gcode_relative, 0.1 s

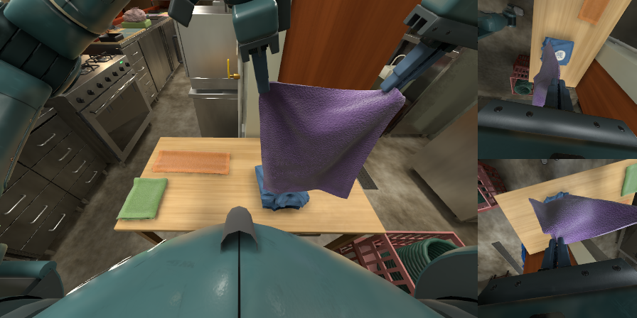R 400 -279 1301, 16 17 -97, 1 99 17, 4. L 401 -43 1301, 17 -25 -95, 99 5 16, 2. Base. Head 0 49. Camera 108 0 1428, 66 0 -75, 0 -100 0

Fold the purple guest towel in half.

T1 G91 G1 X0.0 Y0.0 Z0.0 A0.0 B0.0 C0.0 S5.5
T2 G91 G1 X0.0 Y0.0 Z0.0 A0.0 B0.0 C0.0 S0.9
M100 (base) 1.3 17.4 0.0
